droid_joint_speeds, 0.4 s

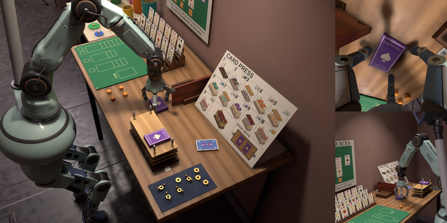R joints 16 25 109 5 37 160, 424 -128 30, -1 0 -100, -100 -2 1, 94, tips 0 -56 147, 48 28 147, -47 27 146. Torso joints 228. Base. Camera -28 -1146 1079, 32 63 -71, 89 -45 0

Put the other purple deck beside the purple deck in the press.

[0.00, 0.04, 0.00, 0.00, -0.05, 0.00, 0.33, 0.000, 0.000, 0.000, 0.000, 0.000, 0.000, 0.000, 0.000, 0.000, 0.000, 0.000, 0.000, 0.000]
